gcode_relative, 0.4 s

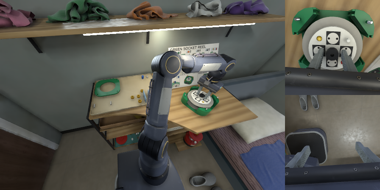R 329 -348 842, 0 0 -100, 0 -100 0, 110. L 451 414 856, 1 0 -100, -41 91 0, 42. Base. Head 78 47. Camera -12 78 1309, 14 67 -73, 98 -20 0

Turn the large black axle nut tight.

T2 G91 G1 X0.3 Y0.0 Z1.6 A0.0 B0.4 C33.1 S41.8
